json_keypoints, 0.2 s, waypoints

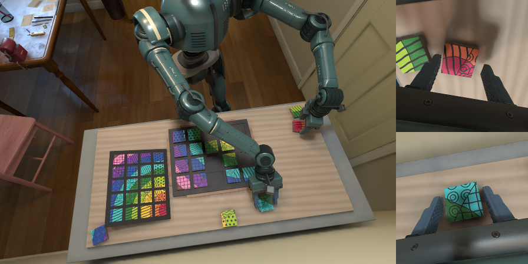R 746 -169 38, 63 -25 -73, -36 -93 1, 63. L 588 177 50, 1 1 -100, 71 -70 0, 63. Base. Camera 667 -386 820, -37 19 -91, 54 84 -4
{"right": {"points": [670.4, -138.9, 126.0, 761.5, -130.5, 37.9, 731.1, -208.2, 38.6]}, "left": {"points": [586.7, 175.4, 170.1, 617.8, 147.3, 50.2, 558.6, 206.1, 50.1]}, "base": [0.0, 0.0, 0.000]}

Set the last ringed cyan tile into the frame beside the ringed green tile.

{"right": {"points": [670.3, -139.1, 121.2, 758.9, -137.3, 33.2, 733.8, -201.9, 33.8]}, "left": {"points": [586.8, 175.4, 170.0, 617.9, 147.3, 50.1, 558.7, 206.2, 50.0]}, "base": [-0.1, -0.2, 0.000]}
